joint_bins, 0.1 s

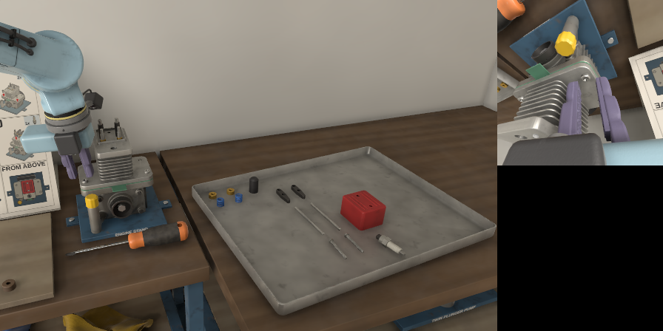R joints -30 47 -68 108 34 62 120, 537 -142 116, 8 -12 -99, 27 96 -10, 17. Torso joints 478. Base. Camera -201 -146 507, 81 -33 -48, -36 -93 3

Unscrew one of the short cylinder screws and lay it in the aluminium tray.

128 128 128 128 128 128 128 59 128 128 128 128
